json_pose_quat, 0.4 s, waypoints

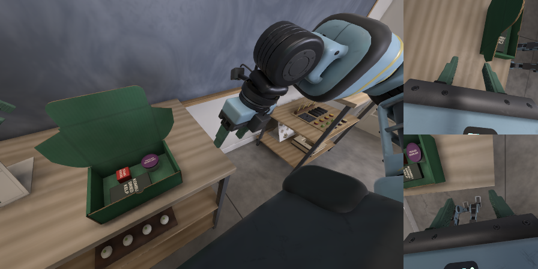R 372 -235 181, 23 14 -96, 6 -99 -13, 70. L 633 226 261, -1 -52 -85, -100 0 2, 50. Base. Camera 185 -41 431, 64 -37 -68, -50 -87 0
{"right": {"position": [0.372, -0.235, 0.181], "rotation": [0.068, -0.990, -0.023, -0.119], "gripper": 0.070}, "left": {"position": [0.633, 0.226, 0.261], "rotation": [0.196, 0.682, -0.680, 0.185], "gripper": 0.050}, "base": [0.000, 0.000, 0.000]}

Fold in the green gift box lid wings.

{"right": {"position": [0.373, -0.235, 0.181]}, "left": {"position": [0.634, 0.226, 0.260], "rotation": [0.196, 0.683, -0.679, 0.184]}, "base": [-0.062, -0.016, 0.013]}
